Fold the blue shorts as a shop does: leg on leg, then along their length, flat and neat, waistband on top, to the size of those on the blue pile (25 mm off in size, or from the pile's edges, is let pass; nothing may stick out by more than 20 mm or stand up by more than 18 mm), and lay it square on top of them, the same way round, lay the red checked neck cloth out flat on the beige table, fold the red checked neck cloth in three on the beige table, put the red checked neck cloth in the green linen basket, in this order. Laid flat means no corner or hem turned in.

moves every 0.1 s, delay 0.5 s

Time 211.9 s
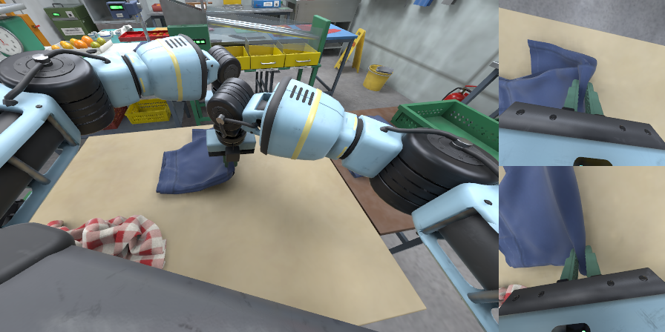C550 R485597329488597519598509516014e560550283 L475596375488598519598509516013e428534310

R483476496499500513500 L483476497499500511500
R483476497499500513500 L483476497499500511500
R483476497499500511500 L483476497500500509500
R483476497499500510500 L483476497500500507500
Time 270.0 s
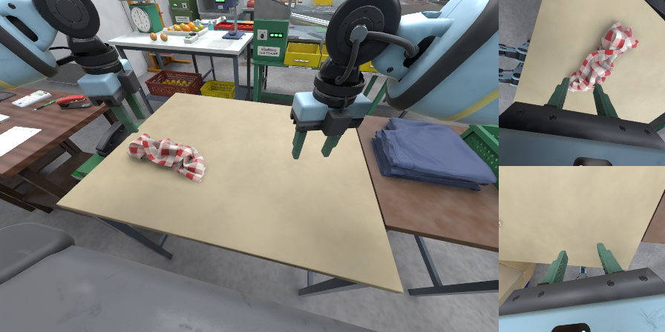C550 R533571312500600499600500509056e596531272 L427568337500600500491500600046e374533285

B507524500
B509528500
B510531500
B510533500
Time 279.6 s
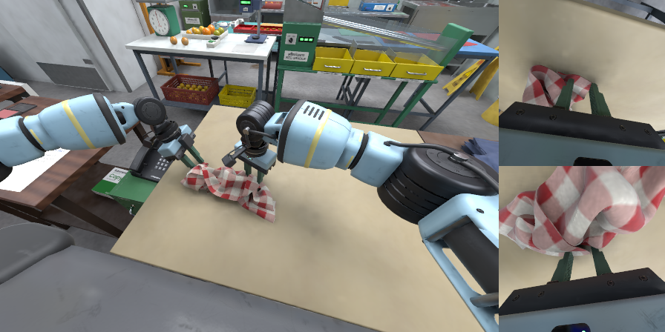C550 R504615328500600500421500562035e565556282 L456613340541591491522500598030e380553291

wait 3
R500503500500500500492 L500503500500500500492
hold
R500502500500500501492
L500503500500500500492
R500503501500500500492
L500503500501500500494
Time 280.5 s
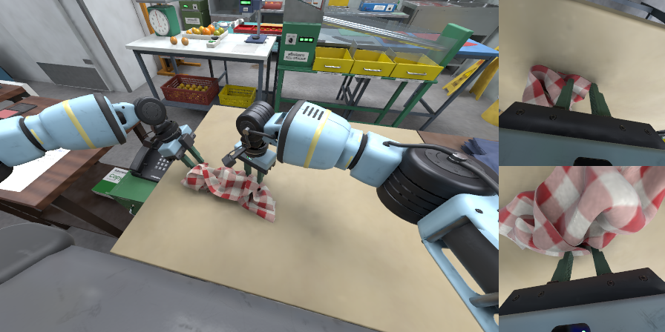C550 R504615328500600500421500562035e565556282 L456613340541591491522500598030e380553291

R500503500500500500494
L500503501500500500497
R500503501500500500497
hold
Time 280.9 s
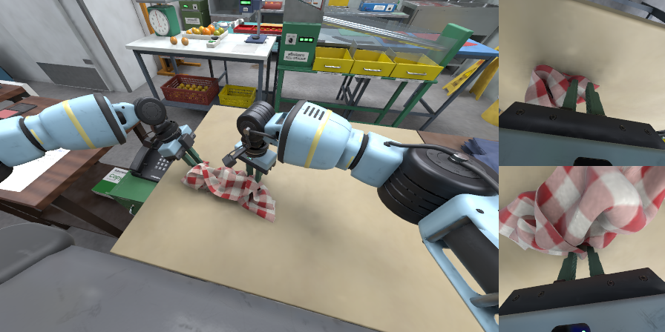C550 R504615328500600500421500562015e565556282 L456613340541591490522500598014e380553291

R500503500 L500504500
hold
L500503500
hold
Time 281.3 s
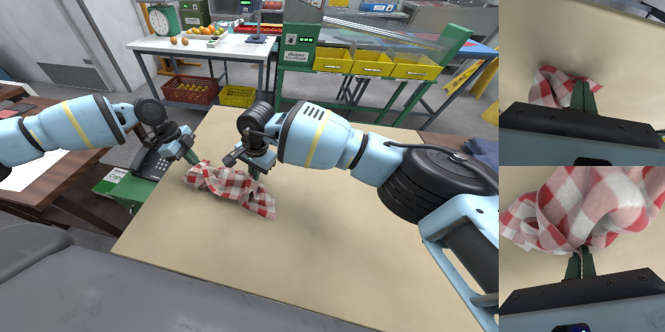C550 R504615328500600500421500562003e565556282 L456613340541591491522500598000e379553291

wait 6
L500504500
hold
L500503500
hold
hold
R500504500
hold
R500503500 L500504500
hold
hold
L500503500
hold
hold
hold
L500504500
hold
hold
L500503500
hold
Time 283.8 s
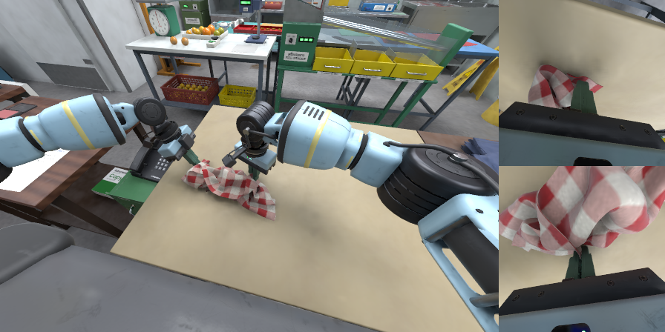C550 R504615328500600500421500562003e565556282 L456613340541591491522500598000e379553291

R500504500
hold
R500503500 L500504500
hold
hold
L500503500
hold
hold
hold
L500504500
hold
hold
L500503500
R500504500
hold
R500503500
L500504500
hold
hold
L500503500
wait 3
L500504500
hold
hold
R501494502 L498496503
R503484504500501500500 L496488505499501501500
R505478505500504500500 L497482507500501502500
R505479504500507500500 L499482506501500503500
R506481503500511500500 L500483505501500505500
R506482504500514500500 L500484504501500506500
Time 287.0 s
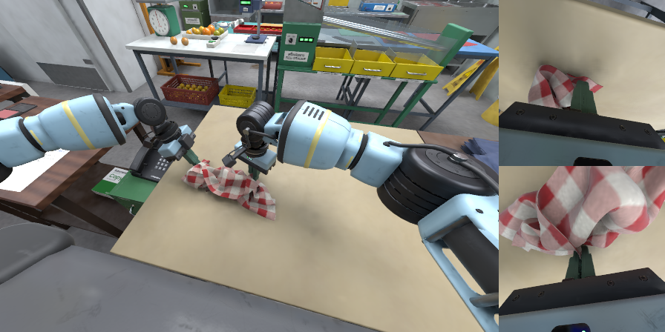C550 R504615328500600500421500562002e565555282 L456613340541591491522500598000e379553291

R507482504500515500500 L500484505502500506500
R509483503500516500500 L500485504502500507500
R509484503500515500500 L501485504501500507500
R510485503499515500500 L502485504501500507500
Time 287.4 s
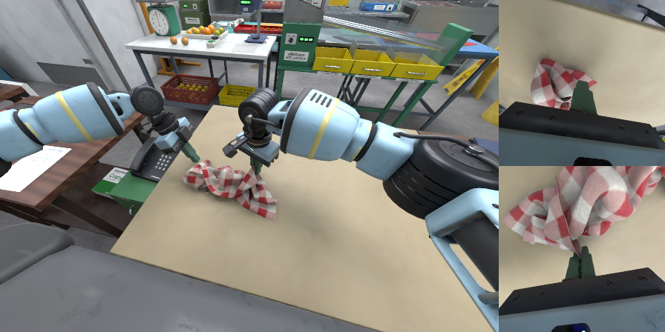C550 R506607330500600500426500567002e567551283 L455606342538592491523500597000e381550293

R511486503499516500500 L502486503502500506500
R510487503500515500500 L502486502502500506500
R507492501500509500500 L502491501501500504500
R502497500 L501497501
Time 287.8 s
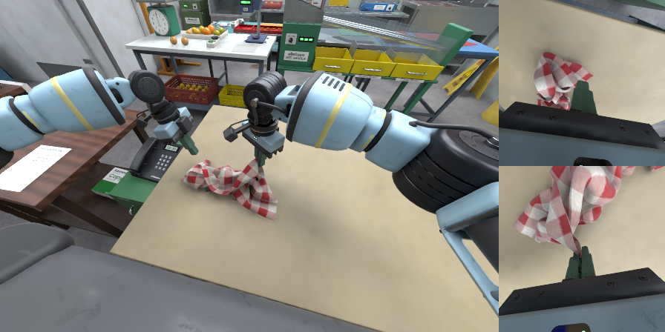C550 R509599331500600500443500582002e569547282 L455599344529595493523500597000e384546295

hold
hold
hold
hold
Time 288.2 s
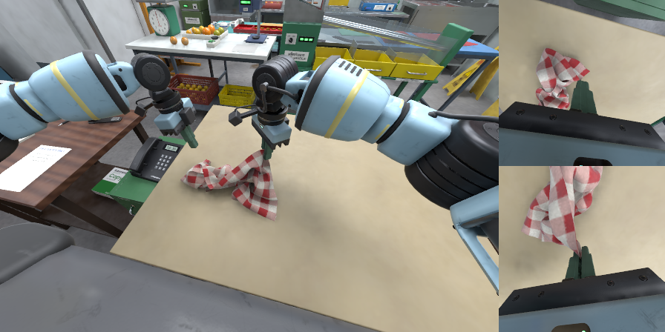C550 R513593332500600500462500593002e571544282 L456593345520598495523500597000e387543297

hold
L501501500
Le500497500
hold
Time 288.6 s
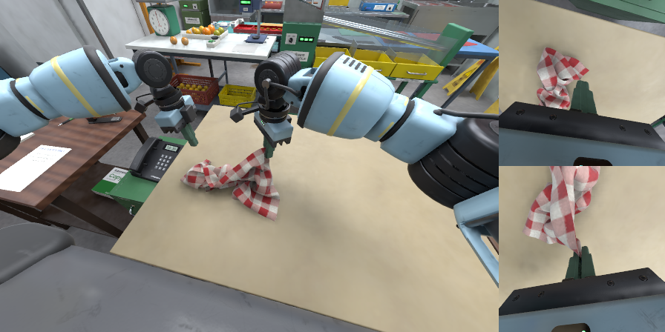C550 R513593332500600500463500593002e571544282 L456593345520598495523500597000e387543297

L500499500
hold
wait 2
L503503500501506503500
L505505500502512506500
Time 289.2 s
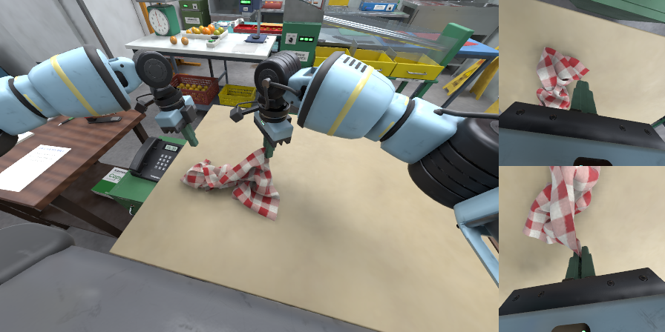C550 R513592332500600500463500593002e571544282 L456592345520598495523500597000e387542297

L506509500503514508500
L506511501504513508500
L504515500504514508500
L503517500503514507500
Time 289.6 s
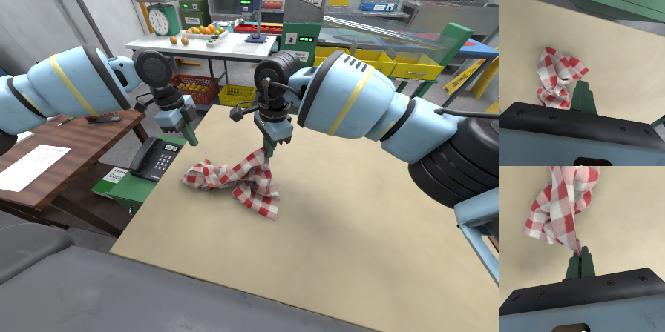C550 R513592332500600500463500593002e571544282 L457593345518598495526500597000e388542298

L502520500502510505500
L502523500502506504500e506505503
L502529499501503502500e504508502
L502530498e504511502
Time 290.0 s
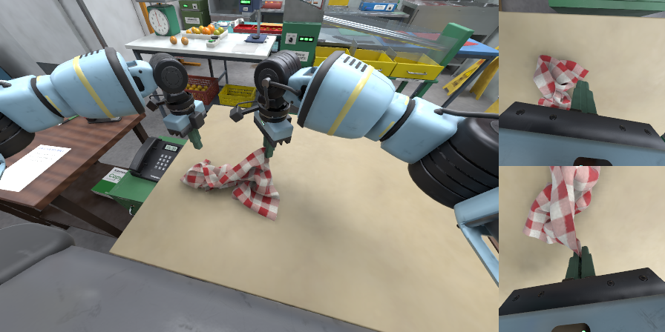C550 R513592332500600500463500593002e571544282 L459597345506600498545499589000e394542301

L501521499
hold
L500501500
hold
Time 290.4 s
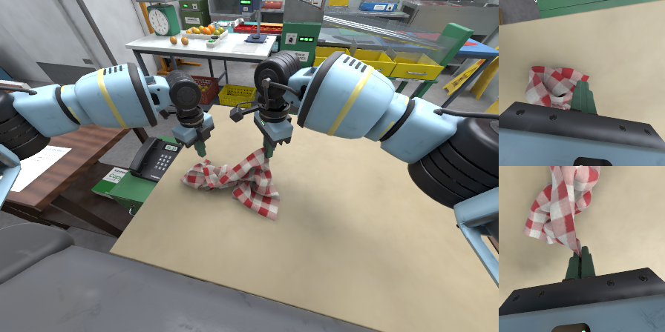C550 R513593332500600500463500593002e571544282 L460608345500600500555500584000e397545303

hold
hold
L500501500
L500502500
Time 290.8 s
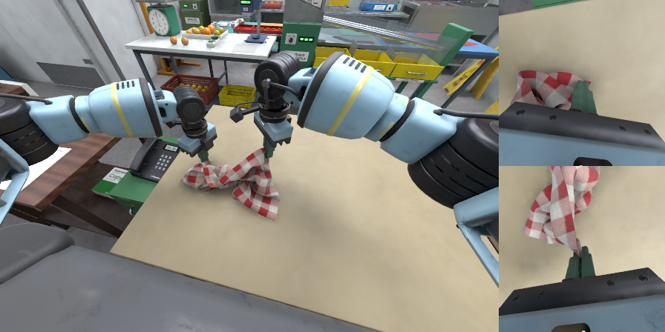C550 R513593332500600500463500593002e571544282 L460613345500600500555500584000e397548303

L500502500
L500502500
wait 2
L499502501
L498502506
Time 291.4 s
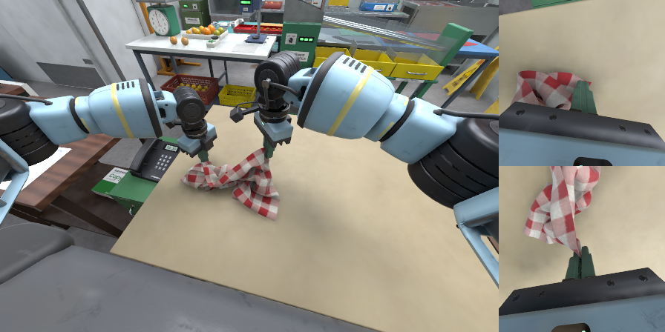C550 R513593332500600500463500593002e571544282 L460614345500600500555500584000e397548303

L497502511
L497502513
L497502513
L497502513
L497502513
L497502514
L497502514
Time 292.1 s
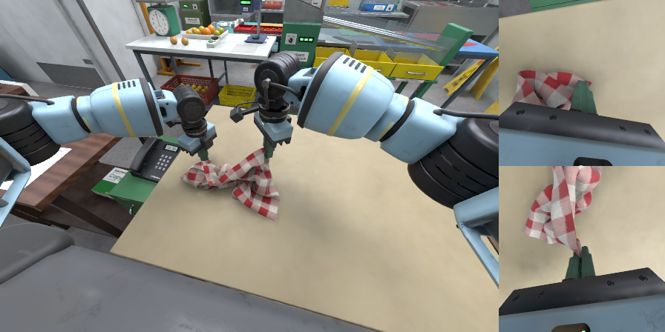C550 R513593332500600500463500593002e571544282 L459614348500600500555500584000e398548304

L497502513
L497502511
L498502507
hold
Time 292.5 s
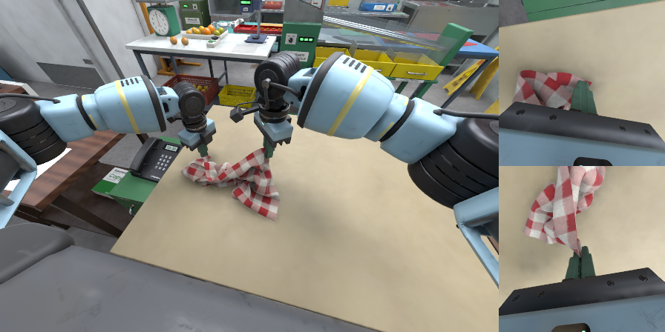C550 R513593332500600500463500593002e571544282 L458614353500600500554500584000e400549305

hold
hold
L498497501500495500538
L497492501501489500500
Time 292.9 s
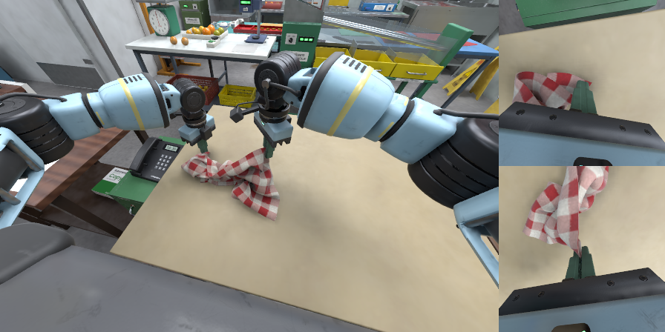C550 R513593332500600500463500593002e571544282 L457614358500600500554500584000e402549305

L498488500501488500500
L499485498500490501500
L499482496500494501500
L499480495500498500500
L498477493
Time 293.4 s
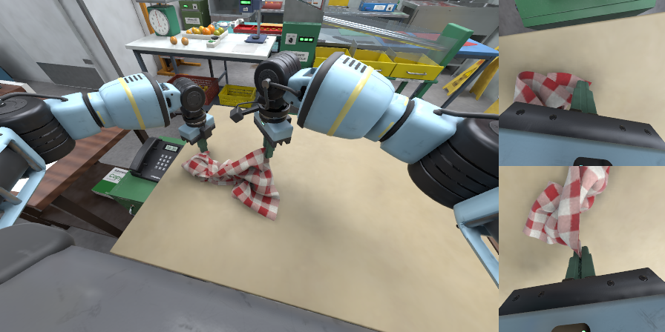C550 R513593332500600500463500593002e571544282 L456613358500600500550500586008e402549305

L498477492
L499485495
L500495498
hold
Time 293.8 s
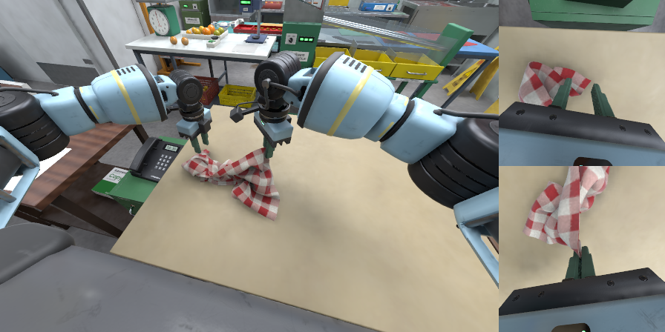C550 R513593332500600500463500593002e571544282 L456606357499600500539500592038e400546304

hold
L501500501500507500520e502496501
L503500502500514500500
L504500503500517500500
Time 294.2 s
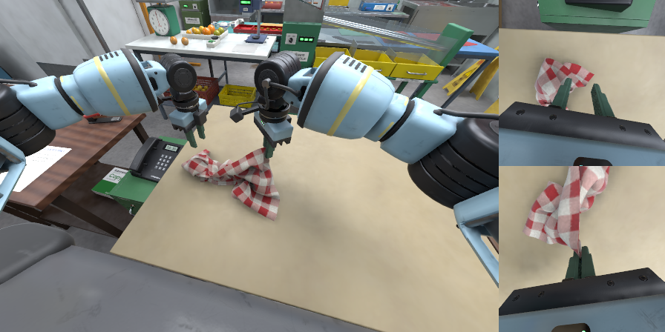C550 R513593332500600500463500593002e571544282 L455599355500600500540500592038e398543304

L503501503500518500500
L502501502500517500500
L502501502500517500500
L502501502500517500500
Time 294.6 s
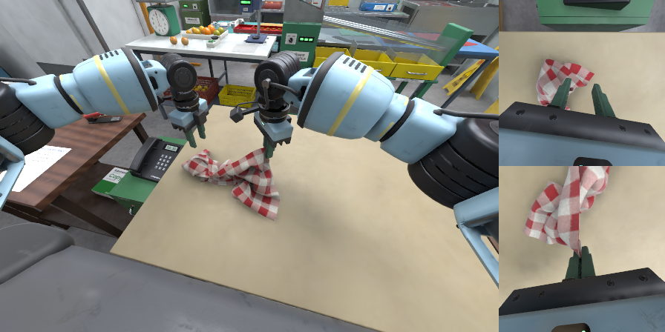C550 R513593332500600500463500593002e571544282 L456598355500600500548500588055e399542304

L503501502500517500500
L503501502500517500500
L502502502499517500500
L501502501499517500500e501498500
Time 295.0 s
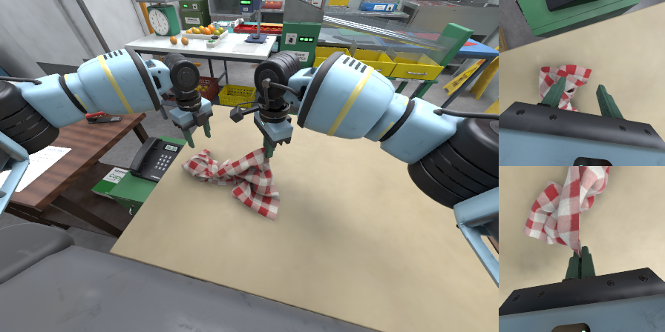C550 R513593332500600500463500593002e571544282 L457599356500600500569500572058e400543304

L502503501500517500500
L502502501500517500500
L502502501500517500500
L501503501500517500500
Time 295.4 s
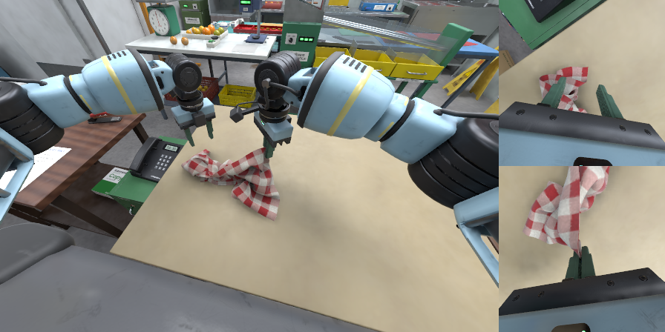C550 R513593332500600500463500593002e571544282 L458599357500600500585500552058e402544305

L501504501500517500500
L501504501500517500500
L501504501500517500500
L500504501500517500500
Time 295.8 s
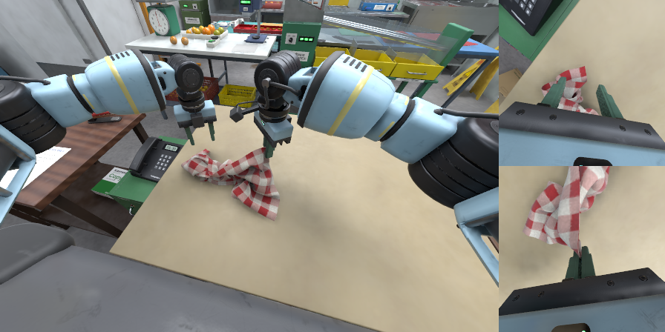C550 R513592332500600500463500593002e571544282 L459600357500600500596500529058e402543305

L500505500500516500500e500499500
L500508500500512500500
L500513500500507500500
L500524500499503500500
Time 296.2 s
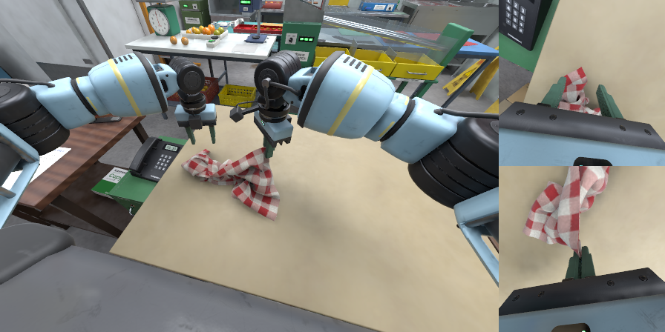C550 R513593332500600500463500593002e571544282 L459602358500600500600500503058e403545306

L500529500
L500520500
hold
hold
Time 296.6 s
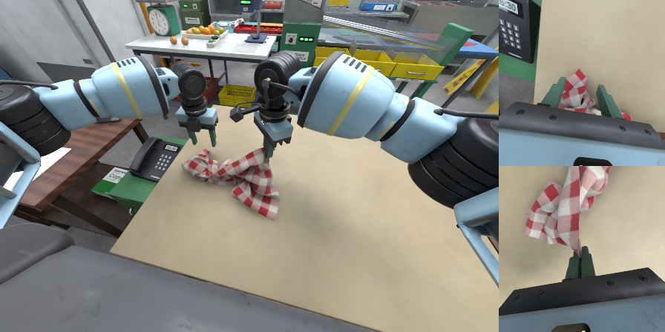C550 R513593332500600500463500593002e571544282 L459606358500600500599500485058e403546306

L500500499
hold
L500501500
L500502500
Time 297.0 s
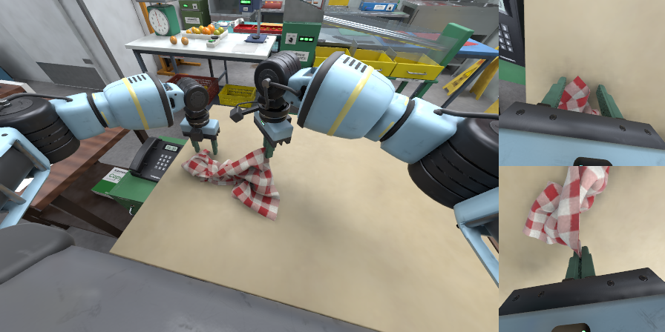C550 R513593332500600500463500593002e571544282 L459614358500600500599500484058e404550306

L500503500
L500504500
hold
hold
hold
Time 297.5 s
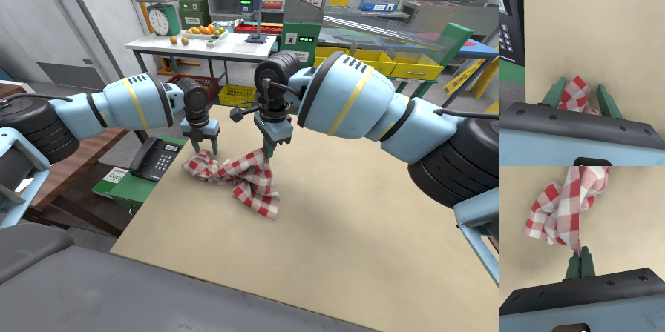C550 R513593332500600500463500593002e571544282 L459614358500600500599500485058e404550306

L500503500500500499492
hold
L500503500500500499492
hold
L500503500500500500492
hold
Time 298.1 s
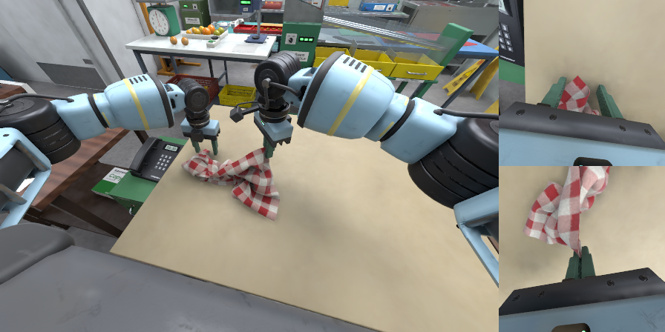C550 R513593332500600500463500593002e571544282 L459614358499600500599501485053e404550306

L500503500500501499492
hold
L500503499500500500492
hold
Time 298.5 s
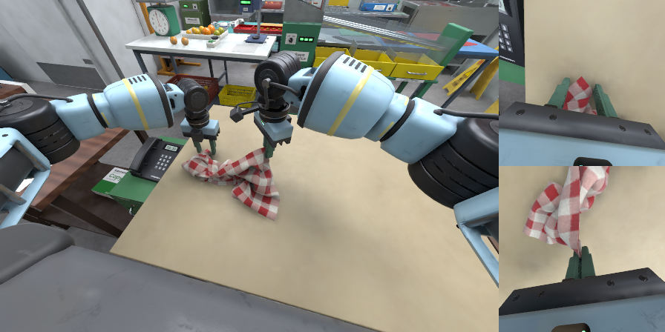C550 R513593332500600500463500593002e571544282 L459614358499600500599501485037e404550306

L501504500500500500492
hold
L500503500500500499494
hold
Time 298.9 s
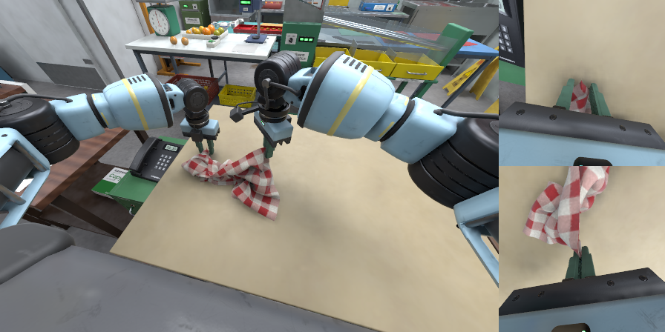C550 R513593332500600500463500593002e571544282 L459614358500600500599500484022e404550306

L500503499499500500497
hold
L500504499500500500500
L500503500
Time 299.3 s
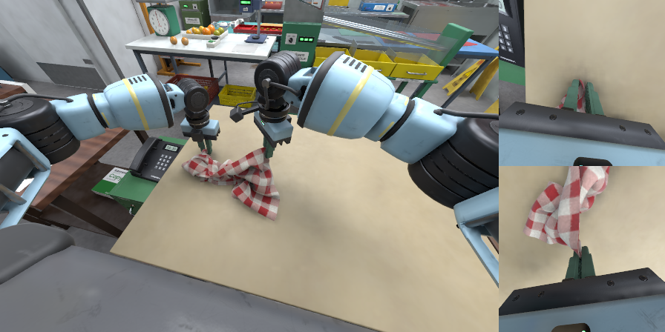C550 R513593332500600500463500593002e571544282 L459614358500600501599500484007e404550306

L500503500500500500497
hold
hold
L500504500
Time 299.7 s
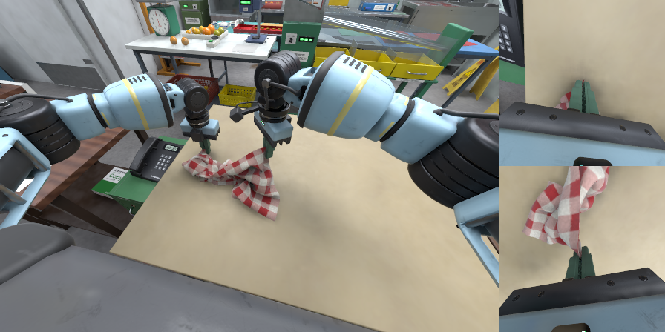C550 R513593332500600500463500593002e571544282 L459614358500600500599500484003e404550306

hold
hold
L500503500
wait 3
R507493501501507500500 L501487501500493500500
R513486502501513500500 L503472502500486500500
R517483502501513500500 L504465501501483500500
R517485502501512500500 L504469500501483499500
R518486502502510500500 L504474500502483498500
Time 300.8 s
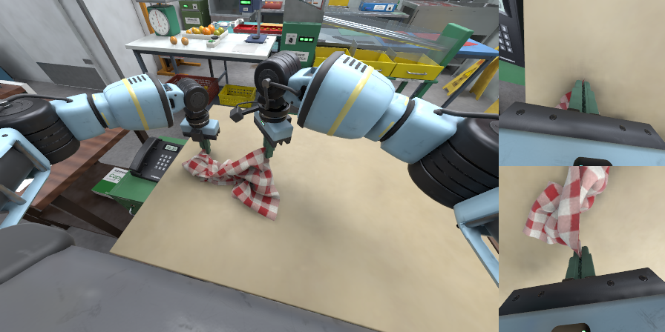C550 R513593332500600500463500593002e571544282 L459614358500600500599500484003e404550306

R518486502503508500500 L505477500502484498500e497488498
R519487502504507500500 L505479500503484498500e498489499
R519488501504507500500 L505481500503484498500e500490500
R520488501503508500500 L505482500503484498500
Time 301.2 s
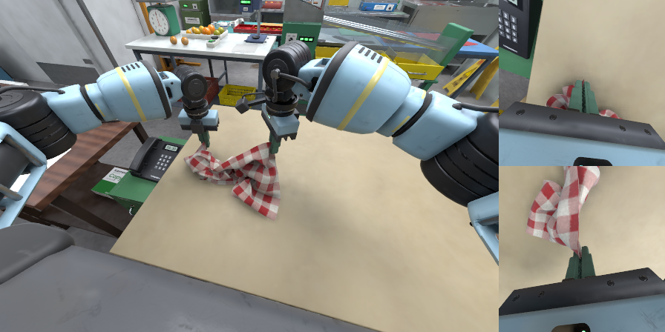C550 R519587333500600501478499597002e576541281 L460603358500600501600500503003e404545306

R521488501503508500500 L505483499503483498500
R521488501503507499500 L506483499503483498500
R521487500504507499500 L506483499503484498500
R521487500504507500500 L506482499503484498500
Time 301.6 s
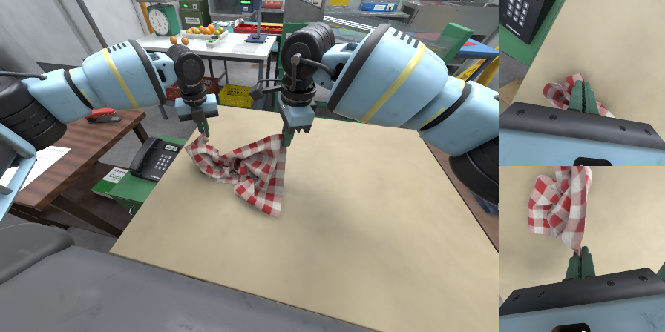C550 R527581334500600506490494599002e583538279 L462593358503600505596496527003e403541305

R522487501504507500500 L506481499503484498500
R523485501503507500500 L506479500503484498500
R523483500504507500500 L506479500504484497500
R523482500506506499500 L507476499505485496500e499486497
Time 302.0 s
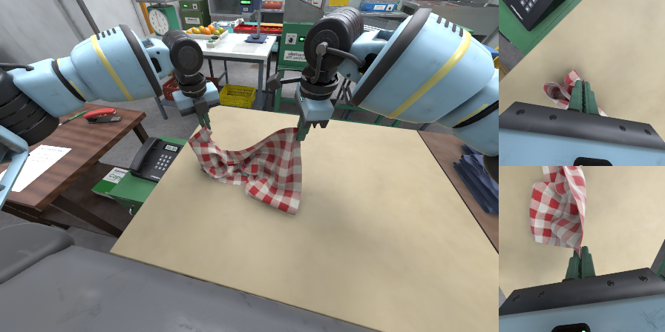C550 R536576334502599511501489599002e590536276 L465586358504599510586492550003e403538305

R523480500508504499500 L508474499507486494500
R523478500509502499500 L508471500508487493500
R524476501509502499500 L508470500508487493500
R525475501509502498500 L508469500508487493500
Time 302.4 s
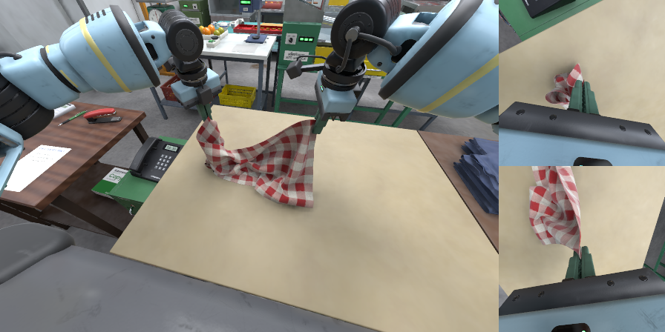C550 R545570334503599516511484598002e597533272 L467577358504599515572486568003e403534305

R525474500509502498500 L508468499508487493500
R525472500510502499500 L508466499508487494500
R526471500510503499500 L509465499508487494500
R526470499509503499500 L509464500508486493500e505482497
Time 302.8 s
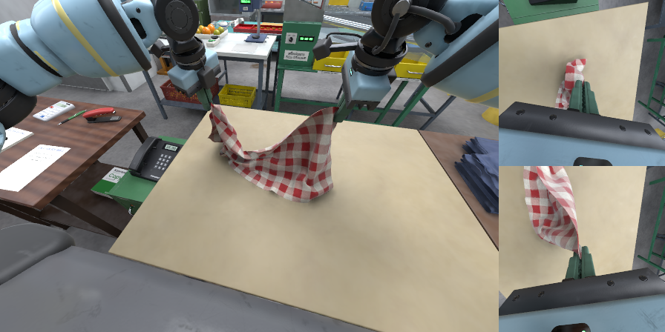C550 R555560334506596528516472595003e605529266 L471565357508596527555473579003e402528303

R524471499508502499500 L508466499507487493500e506481497
R515481500506501499500 L505479499505493496500
L502493500
hold
